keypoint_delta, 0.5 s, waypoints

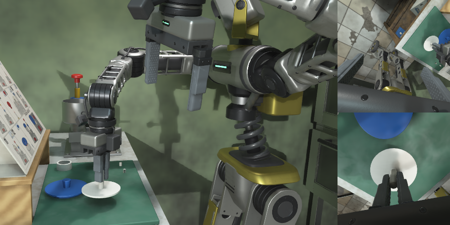R -161 330 813, -1 100 0, 43 0 90, 13. L 7 65 544, -7 97 25, -59 -24 77, 110. Base. Camera 416, 1 19 98, 100 -4 0

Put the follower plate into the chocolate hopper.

R461437595506500512494500489 L500500501 B500500500
